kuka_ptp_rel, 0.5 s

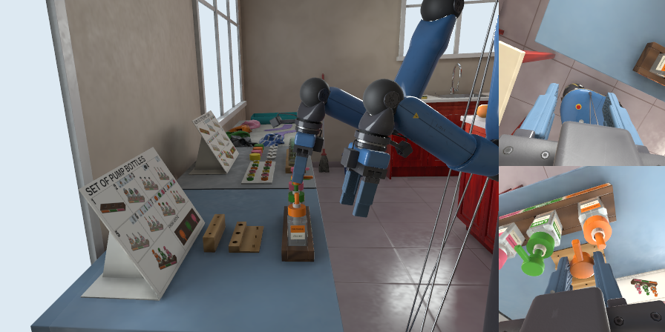R joints -37 25 89 -8 -106 -140, 516 78 209, 20 -2 -98, 9 100 0, 30. L joints 14 -7 131 0 -110 0, 403 297 210, 23 6 -97, 25 -97 0, 59. Torso joints 831. Base. Camera 525 1054 499, 12 -96 -26, -99 -11 -5

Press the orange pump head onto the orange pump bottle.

R: PTP_REL {A1 -2.16, A2 2.11, A3 -5.31, A4 -0.18, A5 3.40, A6 -1.88}
R: GRIP(14.3)
L: PTP_REL {A1 0.11, A2 0.01, A3 -0.03, A4 0.06, A5 0.02, A6 -0.08}
